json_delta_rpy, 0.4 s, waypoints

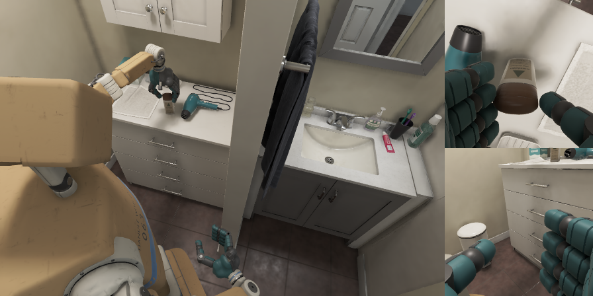R 318 2 800, -12 99 -11, 99 11 -9, 59, tips 0 -44 180, 43 41 184, 14 41 184, -14 41 184, -43 41 184. L 452 766 1006, 10 8 -99, -92 39 -7, 54, tips 0 40 179, 43 -40 183, 14 -40 183, -14 -40 183, -43 -40 183. Camera 139 -339 1916, 34 53 -78, 87 -49 5

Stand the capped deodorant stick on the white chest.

{"right": {"position": {"x": 0.1, "y": 0.0, "z": 0.2}, "thumb": {"thumb_x": 0.0, "thumb_y": -0.6, "thumb_z": 0.1}, "index": {"index_x": 0.0, "index_y": 0.0, "index_z": -0.1}, "middle": {"middle_x": 0.0, "middle_y": 0.0, "middle_z": -0.1}, "ring": {"ring_x": 0.0, "ring_y": 1.0, "ring_z": -0.1}, "little": {"little_x": 0.0, "little_y": 0.0, "little_z": -0.1}}, "left": {"position": {"x": 0.0, "y": -23.5, "z": 56.9}, "rotation": {"roll": 0.1, "pitch": 0.0, "yaw": 0.0}, "grip": 0.59, "thumb": {"thumb_x": 0.0, "thumb_y": 20.3, "thumb_z": 1.0}, "index": {"index_x": 0.0, "index_y": -18.4, "index_z": 0.3}, "middle": {"middle_x": 0.0, "middle_y": -18.0, "middle_z": 0.0}, "ring": {"ring_x": 0.0, "ring_y": -18.0, "ring_z": 0.0}, "little": {"little_x": 0.0, "little_y": -18.4, "little_z": 0.3}}}
